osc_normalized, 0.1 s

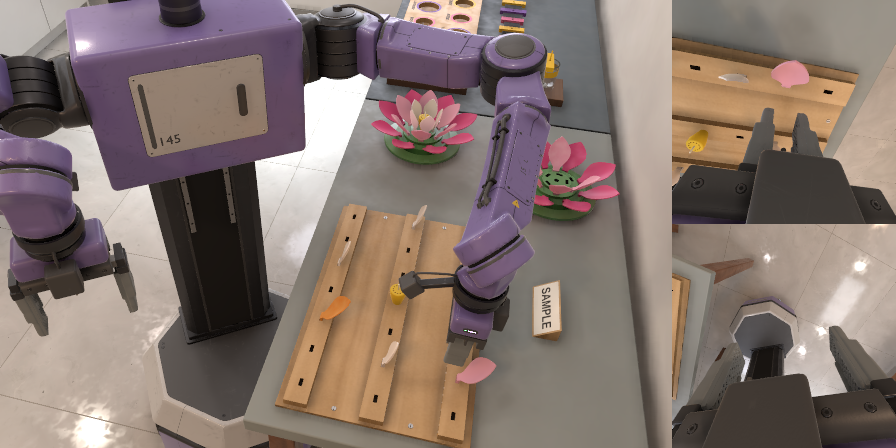R 421 -212 234, 0 0 -100, 0 -100 0, 94. L 547 251 93, -3 -6 -100, 83 -56 0, 23. Base. Camera 958 -93 840, -66 25 -70, 35 94 1

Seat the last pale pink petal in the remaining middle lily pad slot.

[0.000, 0.000, 0.000, 0.000, 0.000, 0.000, -1.00, 0.001, 0.002, -0.084, 0.000, 0.000, 0.000, 0.51, 0.000, 0.000, 0.000]
